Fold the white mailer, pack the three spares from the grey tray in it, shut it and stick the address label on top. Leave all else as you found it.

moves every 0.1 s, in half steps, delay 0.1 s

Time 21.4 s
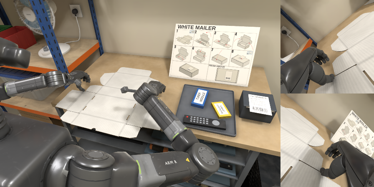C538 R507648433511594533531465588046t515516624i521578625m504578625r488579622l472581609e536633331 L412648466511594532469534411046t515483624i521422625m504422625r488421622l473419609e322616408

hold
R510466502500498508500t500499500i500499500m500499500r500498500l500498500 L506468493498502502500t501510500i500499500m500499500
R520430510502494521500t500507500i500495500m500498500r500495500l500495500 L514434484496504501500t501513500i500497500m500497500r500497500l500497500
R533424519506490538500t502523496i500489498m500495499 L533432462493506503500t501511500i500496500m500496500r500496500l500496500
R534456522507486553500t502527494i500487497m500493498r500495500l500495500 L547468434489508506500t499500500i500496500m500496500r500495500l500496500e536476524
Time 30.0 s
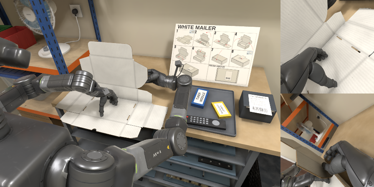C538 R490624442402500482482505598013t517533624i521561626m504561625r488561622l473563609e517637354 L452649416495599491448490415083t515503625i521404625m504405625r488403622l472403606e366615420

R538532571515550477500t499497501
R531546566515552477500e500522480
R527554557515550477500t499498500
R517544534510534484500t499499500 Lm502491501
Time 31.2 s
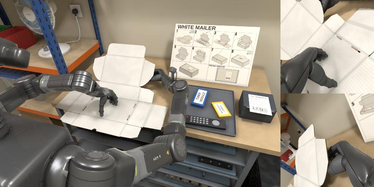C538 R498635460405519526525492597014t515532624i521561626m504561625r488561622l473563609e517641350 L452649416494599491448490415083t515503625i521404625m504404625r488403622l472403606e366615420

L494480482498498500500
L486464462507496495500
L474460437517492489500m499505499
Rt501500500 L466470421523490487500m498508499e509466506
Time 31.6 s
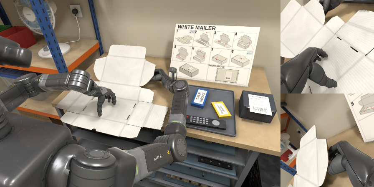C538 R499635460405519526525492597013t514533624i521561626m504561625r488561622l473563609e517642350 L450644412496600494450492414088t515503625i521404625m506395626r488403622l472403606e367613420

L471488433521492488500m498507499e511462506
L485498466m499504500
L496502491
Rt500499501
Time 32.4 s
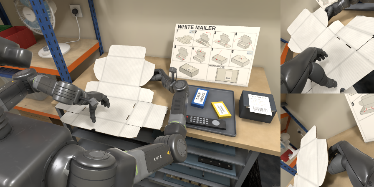C538 R499635460405519526525492597014t515532625i521561626m504561625r488561622l473563609e517642350 L446641402503600505453505412083t516502625i521403625m504404625r488403622l472403606e368608421

Rt501500499 Lt555436475i504467483m500461491r498475493l495491495
Lt531421458i504469480m501454481r496466487l491479485
Lt492429456i503477482m501465479r496466480l491480484
Lt480456471i502487488m500485488l493483484
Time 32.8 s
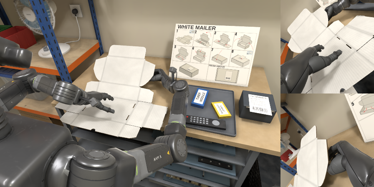C538 R499635460405519526525492597014t515532624i521561626m504561625r488561622l473563609e517642350 L446641402503600504453505412049t577426593i526366606m504358612r484372612l466390598e368608421

Lt484483490m500493493r499489490
Lt492495498m500497497r499496495
Rt500501500 L498510498502500498500i500499499e498496500
L504544499511500494500l499497497e500496500
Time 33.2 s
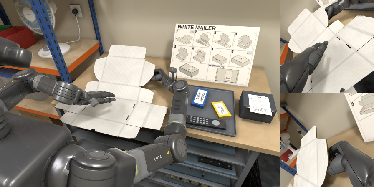C538 R499635460405519526525492597014t515532624i521561626m504561625r488561622l473563609e517642350 L446641402503600505453505412030t557397575i527357597m504347602r482356598l461380589e368608421

L508580500521500490500e503514497
L508600500523500488500l499498497e506538493
L506590499519500490500l499498497e504548491
Rt499500501 L504572499512500492500l500500499e502540492
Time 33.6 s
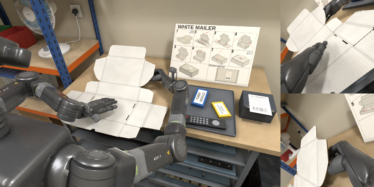C538 R499635460405519526525492596013t515533624i521561626m504561625r488561622l473563609e517642350 L448656403508598517454519413029t556396574i527357597m504347602r482355597l460378586e369611420

L502552498
L498542498
L498538498
Rt501499500 L497530497r501500500
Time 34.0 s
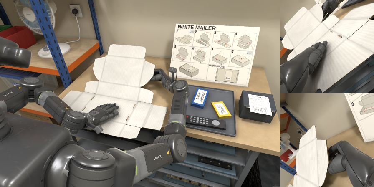C538 R499635460405519526525492596013t514533625i521561626m504561625r488561622l473563609e517642350 L449665403512597522455525414032t556396574i527354594m504343597r482353594l460378585e369618419

Lm501504505r501504505
Lr501505507l500501501
Rt501500499 Li500504505m501508509
Li500505506m501509510
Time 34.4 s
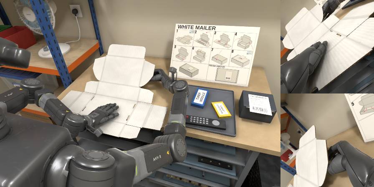C538 R499635460405519526525492597014t515532625i521561626m504561625r488561622l473563609e517641350 L449666403513596525456528415034t556396574i527353592m504342596r482352593l461377585e369619418

R490486488497488505500 Li500505507m501509511l500501502
R478462467491470514500t500499500 L497518497i500506507m501509511r501506507
R470448449486456519500 Li500506507m501510512r501506508l499500501
R467452436485450521500 Li500505506m501508510r501507508l499500500
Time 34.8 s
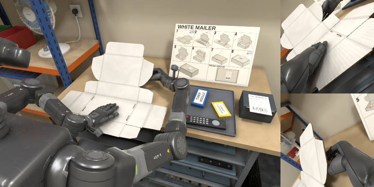C538 R496631456402513513513497599013t515533624i521561626m504561625r488561622l473563609e517640352 L449666403514596525456529415032t555396574i527354594m504343597r482353594l460378586e370619418

R462466427486448519500 L497520497488502508500i500507507m501509511r501507508
R454480417491448514500 Li500507508m502510512r501507508
R452494418500452498500t501498501 Li500507508m502510511r501507508l500499498
R454508427514460481500 Li500507508
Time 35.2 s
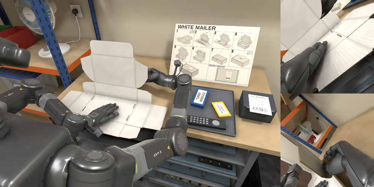C538 R488624440402502479479504598012t515534624i521561626m504561625r488561622l473563609e518637353 L449666403514596526456529415031t555396574i527355595m504344599r482354596l460379588e370619418

R459516442525468469500t500497501 Lr501507507l500498497
R457524452531472462500e511494494 Li500507508m502510511l500498496
R452534457533472460500t497498500e509498494 Li500508508m502511512
R448542456535472460500e506504489 Li500507507m502512512r502507507l500497496
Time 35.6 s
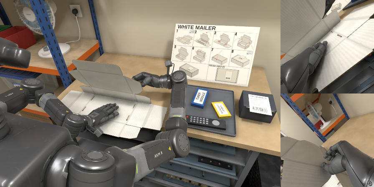C538 R480628428413528460458496590013t517533624i521561626m504561625r488561622l473563609e519637352 L449665403514595526456530415031t555396574i527356596m504344599r482354596l460379587e370619418

R453550459529480471500 L495522495r502507508l500498497
R465548464518488483500t498498501 Li500508508
R479538475508496493500t498498501 Lm502513512
R489522485502498498500t497497501 Lm502513513
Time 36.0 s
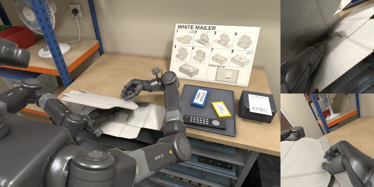C538 R473637420424549457446489583011t517535624i521561626m504561625r488561622l473563609e520640349 L449665403514595526456530415030t555396574i527357597m504345600r482355597l461379588e370619419

hold
Rt495493502 Lm502513513
Rt494492502r499500500
Rt493491502
Lm503514514r502507507
R496508501496502501500t493489502 Li500507507
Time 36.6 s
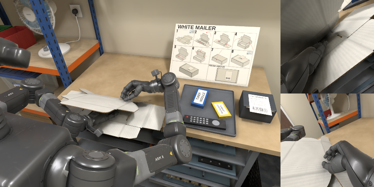C538 R473637420425550457445488583010t517537624i521561626m504561625r487562621l473563609e520641348 L449665403514595526456530415030t555396574i527357597m504346600r482355597l461379588e370619418

R513486517488506510500t492489502
R531462535480512518500t492488501 Lm502515514
R545452546474520527500t492489501
R547458549471524533500t497494500
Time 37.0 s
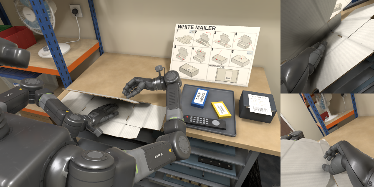C538 R477632424419540457450492586018t511528625i521561626m504561625r487562621l473563609e519639350 L449665404514595526456530415029t555396574i527357597m505346601r483355598l461379588e370619418

R545470548468526536500t500498500 Lm502515514
R544476552467528538500t502500500 Lr501506506
R542484560470528535500t503502500
R542494562475528530500t503500500i500503500m500503500r501503500l500504500 Lm502515515
